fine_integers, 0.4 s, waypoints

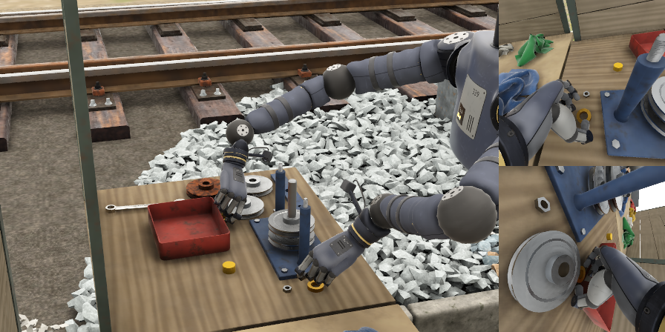R 676 -160 8, 51 5 -86, -31 94 -13, 26, tips 16 18 107, 16 75 107, 6 44 74, -10 40 66, -22 39 60. L 483 163 34, 22 -38 -90, -86 -51 0, 29, tips 16 -17 107, 16 -77 108, 6 -44 74, -10 -40 66, -22 -39 60. Base. Camera 714 1505 929, -6 -90 -42, -100 7 -1
67613,-16010,771,-4558,25590,-593,2601,1594,1841,10676,1634,7524,10734,633,4360,7433,-998,4018,6608,-2154,3920,5956,48306,16292,3445,24839,-14126,5755,2877,1636,-1678,10720,1641,-7746,10782,624,-4365,7415,-983,-3985,6581,-2152,-3866,5963,0,0,0

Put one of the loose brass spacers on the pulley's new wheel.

67888,-15673,508,-4113,24221,824,2594,1585,1888,10688,1600,7500,10758,633,4388,7459,-1016,3993,6576,-2113,3918,5952,48304,16286,3453,24841,-14125,5754,2915,1576,-1631,10726,1627,-7712,10783,626,-4316,7398,-988,-3981,6571,-2130,-3862,5970,2,0,2
